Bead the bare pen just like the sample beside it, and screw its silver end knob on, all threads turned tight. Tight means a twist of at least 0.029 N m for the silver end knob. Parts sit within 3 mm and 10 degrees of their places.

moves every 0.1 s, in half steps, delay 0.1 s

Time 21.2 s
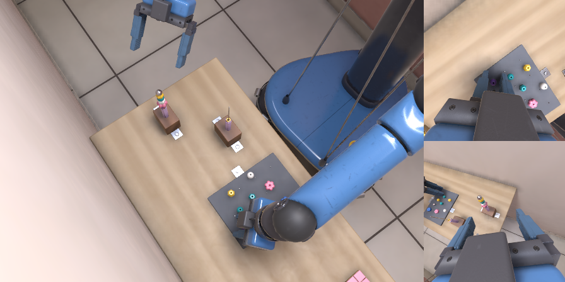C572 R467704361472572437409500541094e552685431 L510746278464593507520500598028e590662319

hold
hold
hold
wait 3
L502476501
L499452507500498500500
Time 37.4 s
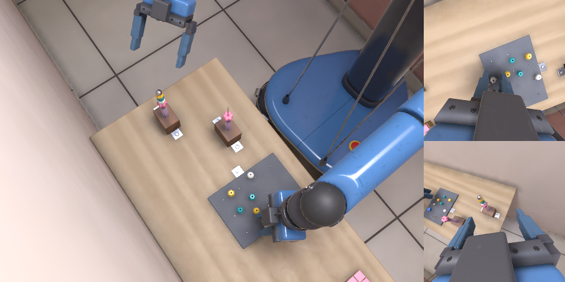C572 R467704361472572437409500541094e552685431 L522741278465594498494500600026e604675329

hold
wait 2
L502504501500506500500
L503510503500514500497
L505514504500516500500
L505516504500516500500
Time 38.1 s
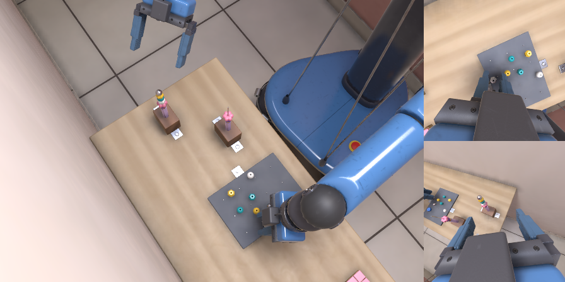C572 R467704361472572437409500541094e552685431 L523743279465594500501500600026e604674329

L503518503500510500500
L500516500
L500512500
L500506500
hold
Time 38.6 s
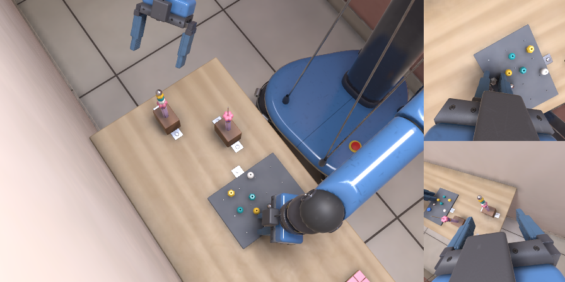C572 R467704361472572437409500541094e552685431 L523747279466594502507500600023e603674327

hold
L502500501500500500477
hold
hold
hold
hold
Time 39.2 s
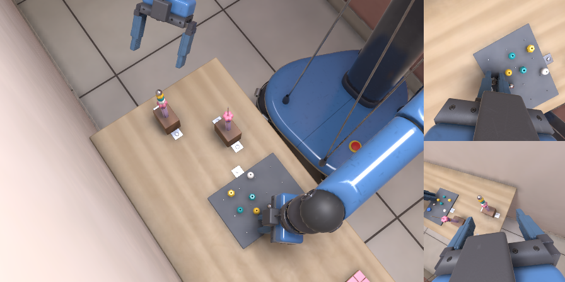C572 R467704361472572437409500541094e552685431 L523747279466594502507500600015e603674327

hold
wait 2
L499476502
L498450509
L488436532500498500500
L478432555500494500500
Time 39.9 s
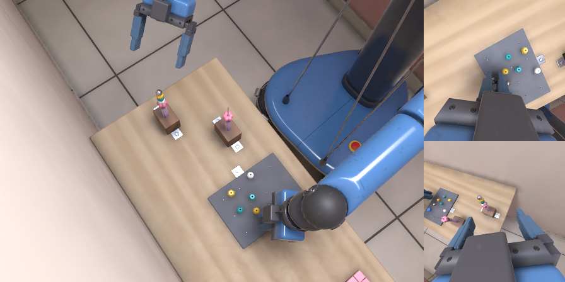C572 R467704360472572437409500541094e552685431 L523740280465594502506500600014e604675329

L473432570500492500500
L468434579501494498500
L468436579501494498500
L468436579502492501500
L468438579502492501500
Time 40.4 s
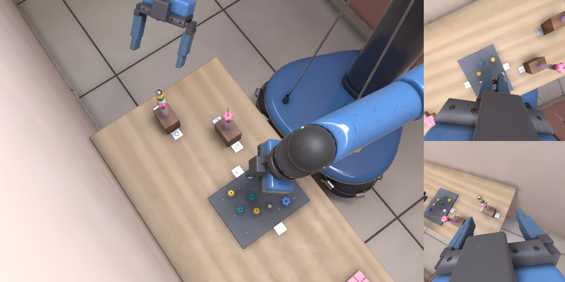C572 R467704361472572437409500541094e552685431 L515721301466594499500501600014e605677338

L470440580500494500500
L468442581500494500500
L467450583501492498500
L467468580
L471484573
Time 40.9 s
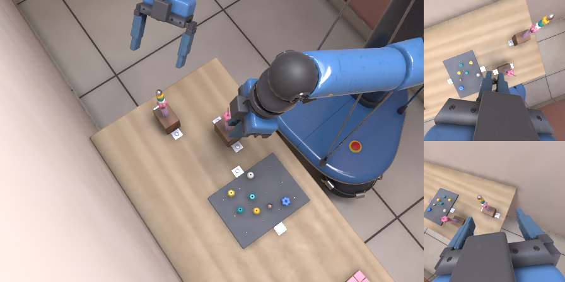C572 R467704361472572437409500541094e552685431 L506706323466594497492500600014e600677345

L481496552502500501500
L488500529
L495502514
L498500506
L499500504
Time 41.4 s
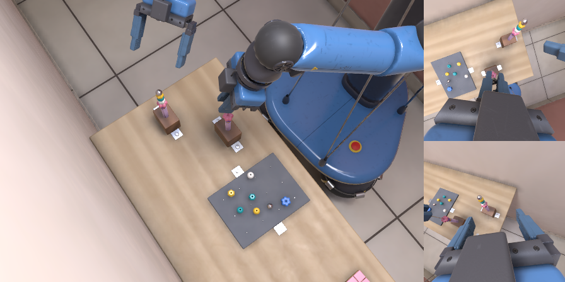C572 R467704361472572437409500541094e552685431 L502705334466594497492500600014e597676349

hold
hold
hold
hold
L498504499
L497506500498500499500
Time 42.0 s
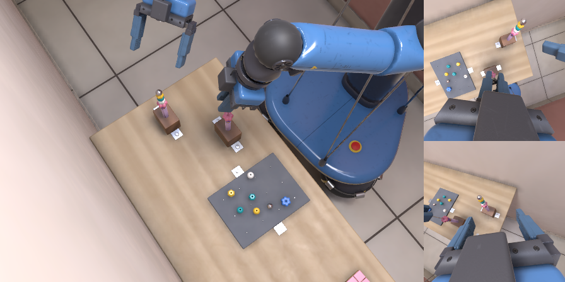C572 R467704361472572437409500541094e552685431 L502705334465594498492500600014e596676349

L497508500
L500510500
L501508498
L500506500
hold
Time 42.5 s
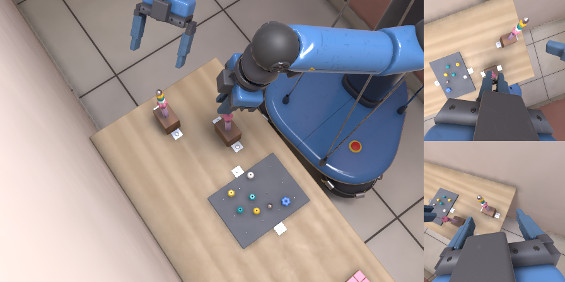C572 R467704361472572437409500541094e552685431 L501708334466594497492500600014e596675350

hold
hold
L500514500
L501530498
L501536498
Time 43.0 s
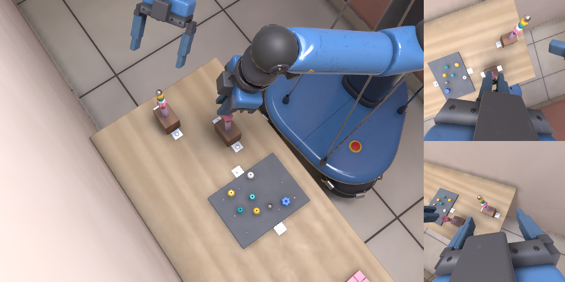C572 R467704361472572437409500541094e552685431 L501711334466594497492500600014e597676350

L500534500
L502526501
L502516501
L500508500
L500504500500500500512
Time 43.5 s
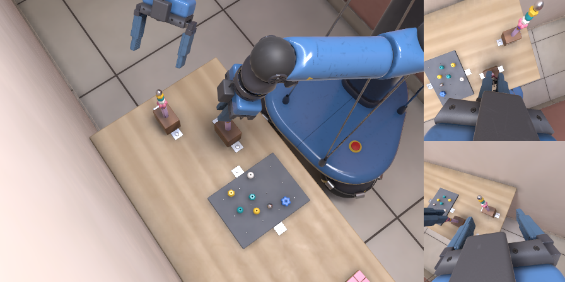C572 R467704361472572437409500541094e552685431 L501718334466594497492500600014e599677350

L500502500
hold
hold
hold
hold
L511478502
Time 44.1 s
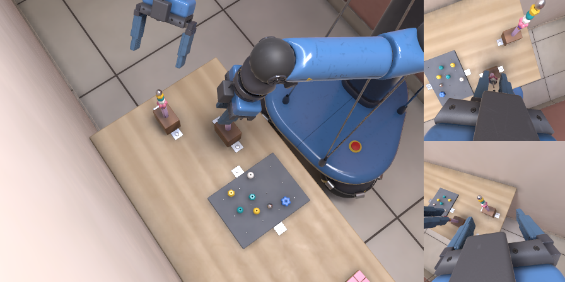C572 R467704361472572437409500541094e552685431 L501718334466594497492500600026e599677350

L526456501
L537438495
L541436483
L528480453500500500500
L508532422
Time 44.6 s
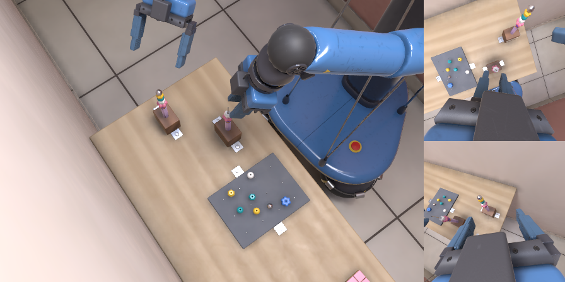C572 R467704361472572437409500541094e552685431 L508706332466594497492501600026e602678350

L498556408500500500500
L495556408500500503500
L496556411
L497558412
L497562415
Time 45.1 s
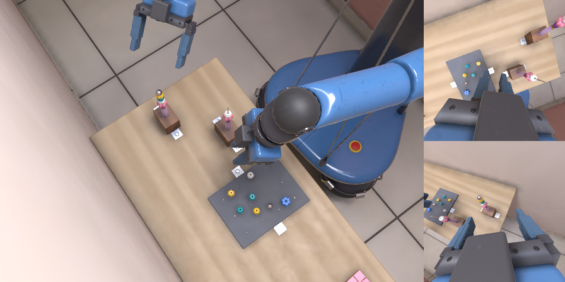C572 R466704360472572437409500541094e552685431 L509719309465594497492500600026e602677341

L498564421
L497566434
L498564451499500502500
L501548469
L500528484
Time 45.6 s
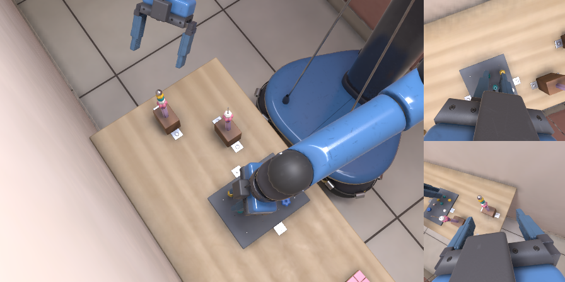C572 R467704361472572437409500541094e552685431 L508737289464593498492500600026e597672332

L500514494
L500506497
hold
hold
hold
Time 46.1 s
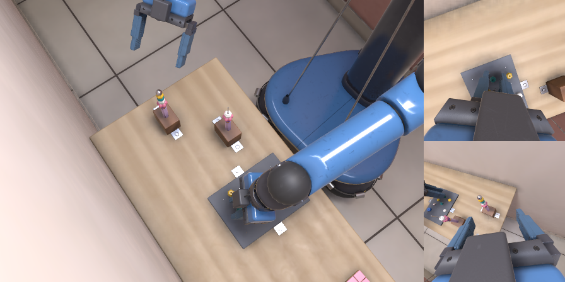C572 R467704361472572437409500541094e552685431 L508741287464593497492500600026e595671330

hold
hold
L502512501
L503524500
L503524500
L500516500
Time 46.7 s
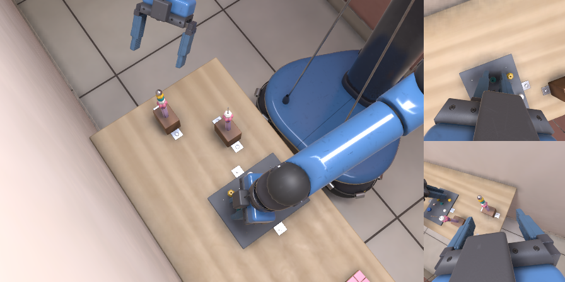C572 R467704361472572437409500541094e552685431 L508744287464593497492500600026e595670330

L500510500
hold
L500500500
L500500500500498500474
hold
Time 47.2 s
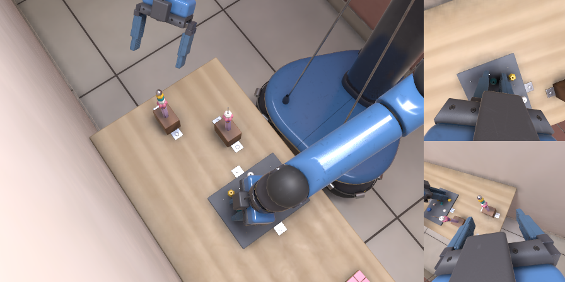C572 R467704361472572437409500541094e552685431 L508747287464593497492500600026e594670329

hold
hold
hold
hold
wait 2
L500474503
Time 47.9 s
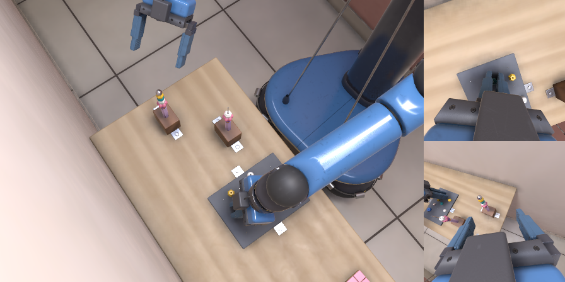C572 R467704361472572437409500541094e552685431 L508747287464593497491500600013e594670329

L499448507
L496432531
L492426557
L489424573
L488424577503502500500
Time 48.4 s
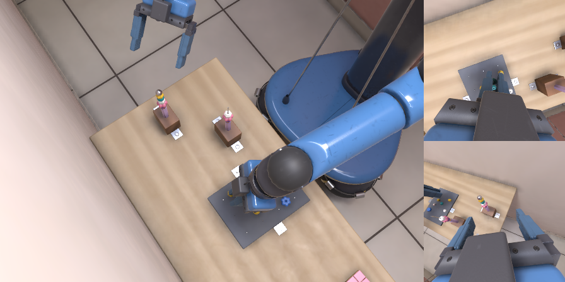C572 R467704360472572437409500541094e552685431 L507733294464593496491501600013e598673334

L487426579
L487428579
L488430580
L488432583
L487450582
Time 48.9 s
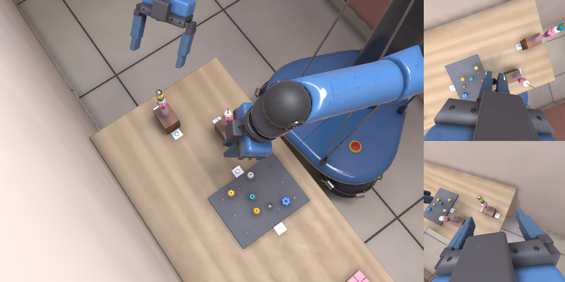C572 R467704361472572437409500541094e552685431 L504712315464593497492500600013e599676343

L488472577
L491488559
L494498534
L497502519
L499502507
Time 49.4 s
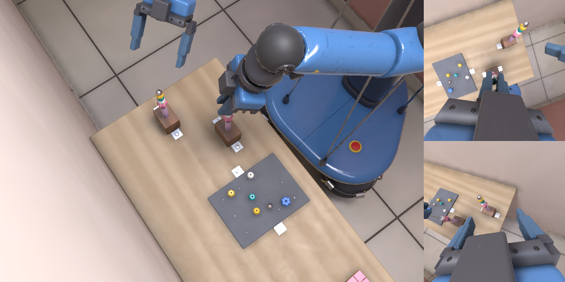C572 R467704361472572437409500541094e552685431 L501705333464593498492500600013e597676349

L500500503
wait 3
L500500500
hold
hold
L500502500497500500500
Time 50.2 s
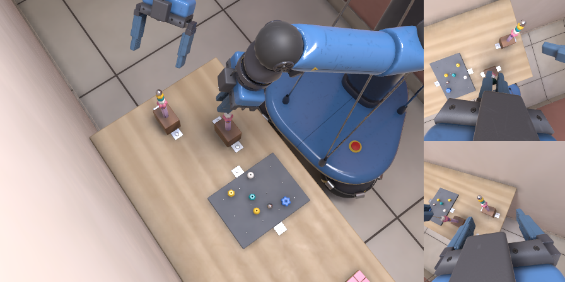C572 R467704361472572437409500541094e552685431 L501705334464593498492499600013e597676349

L500506500
L500508500
L500508500
L501508498
L503508500
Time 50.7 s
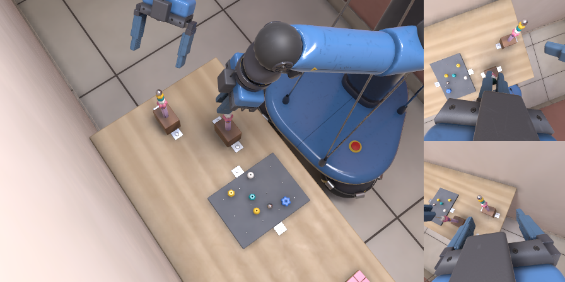C572 R467704361472572437409500541094e552685431 L501707334464593497492501600013e597676350

L502504501
hold
hold
L500514500
L500530500
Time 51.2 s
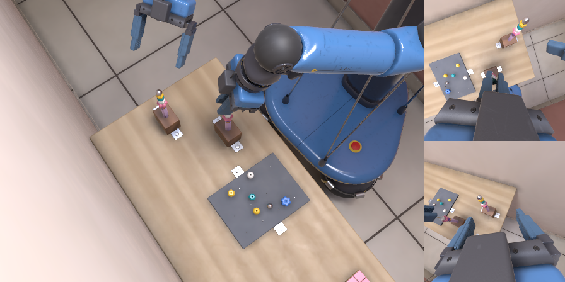C572 R467704361472572437409500541094e552685431 L501708334464593497492501600013e598676350

L501530498
L503520500
L502512501
L500506500500500500513
hold
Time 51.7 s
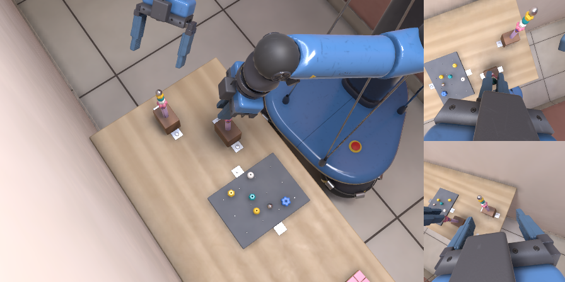C572 R467704361472572437409500541094e552685431 L501715334464593497492501600013e599677350

hold
hold
hold
hold
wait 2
L507476501
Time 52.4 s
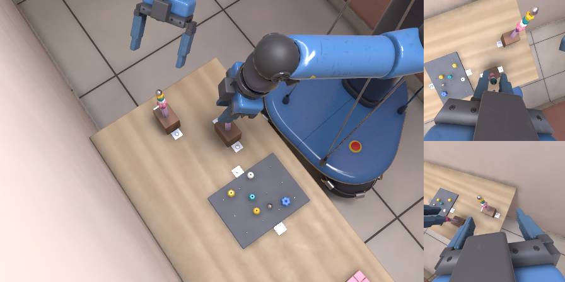C572 R467704361472572437409500541094e552685431 L501715334464593497492500600026e599677350

L517452499
L522450484500494500500
L520466465500488500500
L510508440500482500500
L499552422500476500500
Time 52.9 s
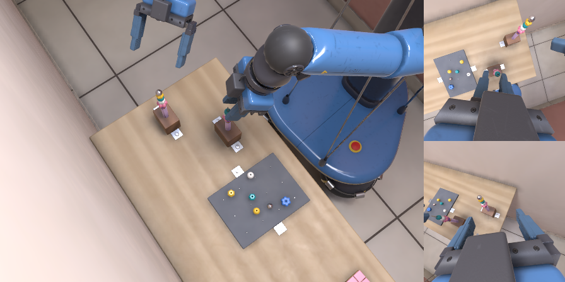C572 R467704361472572437409500541094e552685431 L505705330464593495488501599026e600677349

L493570414500472500500
L493572414500472500500
L495574418500472500500
L497578425500474500500
L497576439499484502500
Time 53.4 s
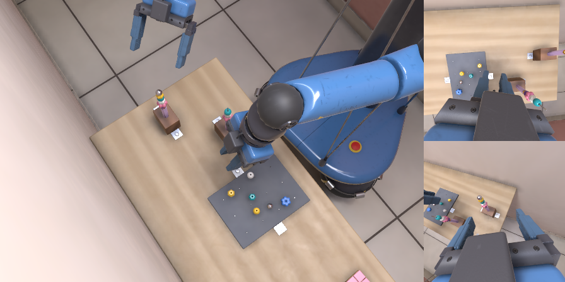C572 R467704361472572437409500541094e552685431 L504724307467593487463500593026e598676342

L498572453499494502500
L498554472
L499534486
L500516494
L501508498
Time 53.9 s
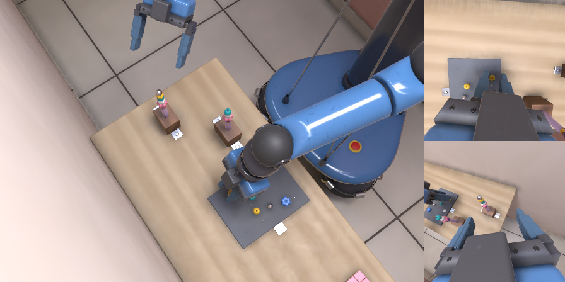C572 R467704361472572437409500541094e552685431 L503740296468593485457500590026e594672337

hold
L500500500
hold
hold
hold
L500512500500496500500
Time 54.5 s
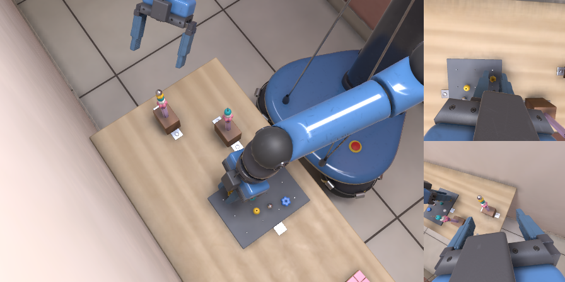C572 R467704361472572437409500541094e552685431 L503741296467593484457500590026e594672337

L501524498500492500500
L501522498500492500500
L500516500
L500510500500498500500
L500504500
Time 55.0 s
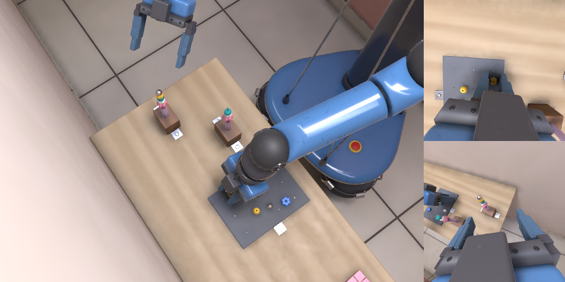C572 R467704361472572437409500541094e552685431 L503747295468593483452500588026e593671337

hold
L502500501
L502500501500500500474
hold
hold
hold
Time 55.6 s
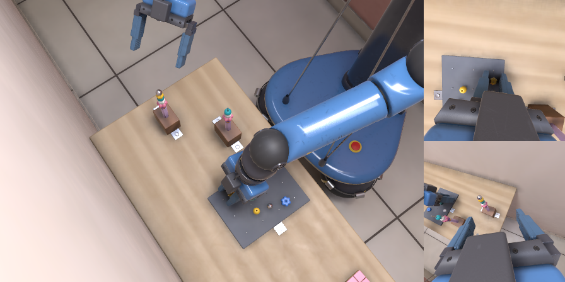C572 R467704361472572437409500541094e552685431 L504747296468593483452500588024e593671337

hold
hold
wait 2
L500478500
L500454506
L499436523500508500500
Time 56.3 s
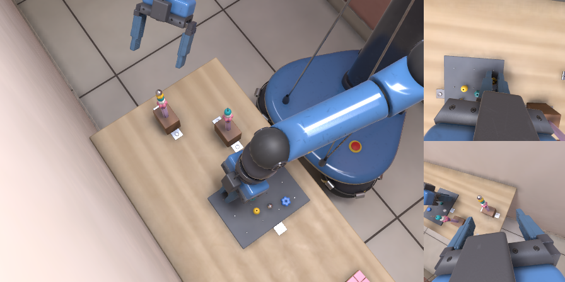C572 R467704361472572437409500541094e552685431 L503743296468593483452500588014e593671337

L497426543500518497500
L495420557501522498500
L497422564500524500500
L497424567500526500500
L496426568501528498500
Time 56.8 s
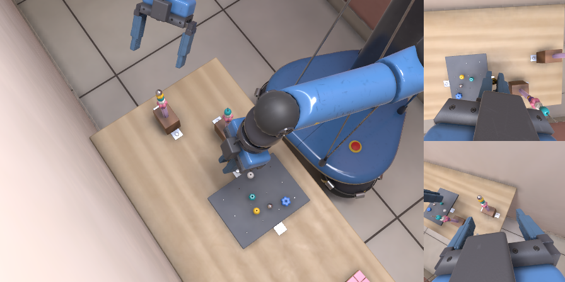C572 R467704361472572437409500541094e552685431 L503723309466593488468501595014e598675342

L495428570501528498500
L495430570500528500500
L494450567500520500500
L495472560501512498500
L497488543
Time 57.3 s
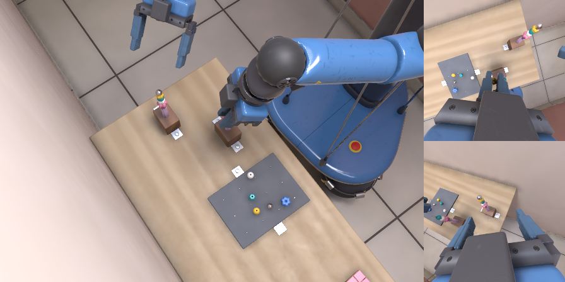C572 R467704361472572437409500541094e552685431 L502706328465593496490501600014e597676347

L498498527
L500502516
L499502507
L500500503
hold
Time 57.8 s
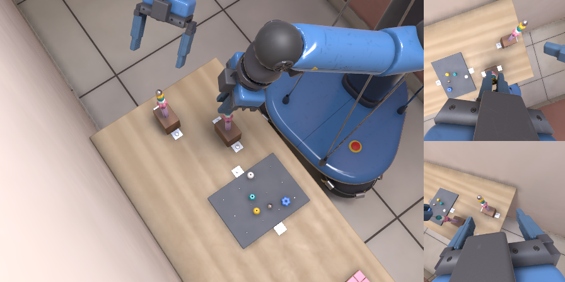C572 R467704361472572437409500541094e552685431 L501705333465594497492500600014e597676349

hold
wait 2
L499502502500500503500
L499506502500502503500
L499508502
L500508500
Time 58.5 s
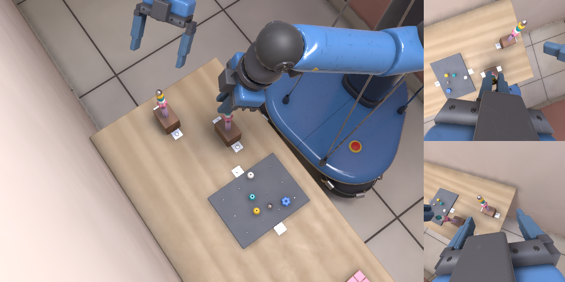C572 R467704361472572437409500541094e552685431 L501706334464593497492500600014e597676349

L500508500
L500508500
hold
hold
hold
L502508501
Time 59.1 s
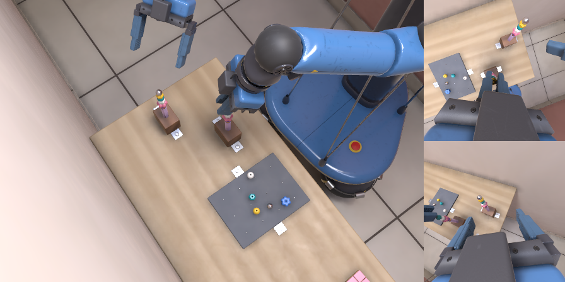C572 R467704361472572437409500541094e552685431 L501708334464593497492500600014e598676350

L503518500
L501516498
L500508500500500500512
hold
hold
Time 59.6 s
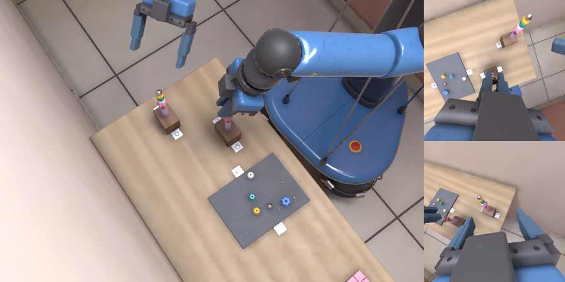C572 R467704361472572437409500541094e552685431 L501711334464593497493500600016e599677350

hold
hold
hold
L526494501
L549490498
L561502476501496493500
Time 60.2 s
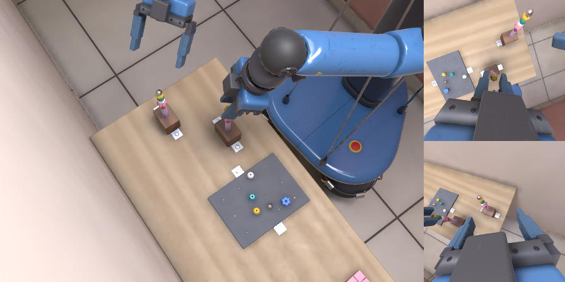C572 R466704361472572437409500541094e552685431 L505710334464593497492500600026e600678350

L562520448502490486500
L550538424504488480500
L538552411504488477500
L531554407504486474500
L530554409504486474500
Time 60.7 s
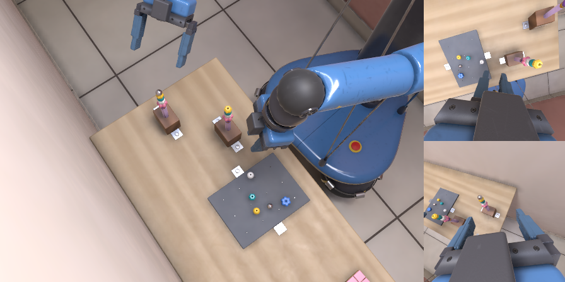C572 R467704361472572437409500541094e552685431 L519720316480598498483499599026e605679345

L530554412503486476500
L531558416504486477500
L525560429503490484500
L518560444501496493500
L510546464
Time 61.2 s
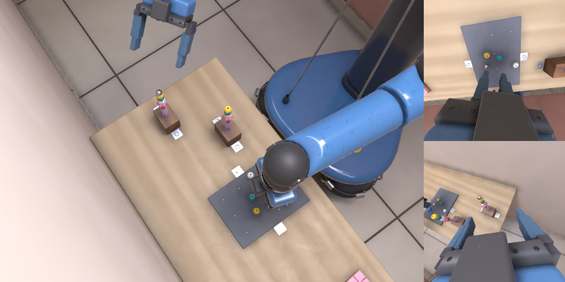C572 R467704361472572437409500541094e552685431 L526736293499600501472499596026e596672333

L504528480497500500500
L501516493
L501508498
hold
hold
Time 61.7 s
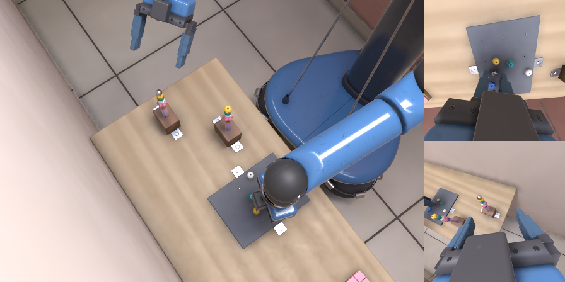C572 R467704361472572437409500541094e552685431 L527743289500600500472500596026e595670330

hold
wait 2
L500512500
L500524500
L502522501
L500516500
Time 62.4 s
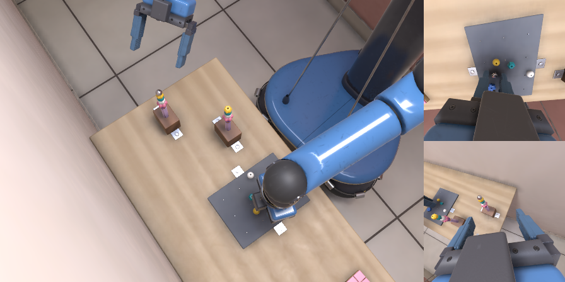C572 R467704361472572437409500541094e552685431 L527745289500600500472500596026e594670330

L500510500
L500504500
hold
hold
L500500500501500498474
